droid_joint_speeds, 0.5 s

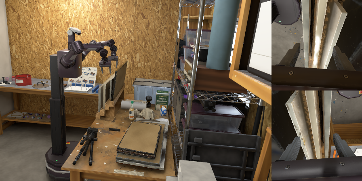R joints 136 44 -112 120 -60 33 88, 424 -75 437, 8 34 -94, -100 7 -6, 70. L joints 144 62 -126 107 -81 40 40, 449 265 439, 3 -34 -94, 100 -7 6, 70. Torso joints 838. Base. Camera 751 -2219 861, -1 96 -27, 100 3 6

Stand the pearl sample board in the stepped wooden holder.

[0.08, 0.06, 0.10, 0.13, -0.04, 0.07, 0.12, 0.36, 0.26, 0.07, -0.13, 0.13, -0.07, 0.09, 0.03, 0.36, -0.001, 0.000, 0.000, 0.000]
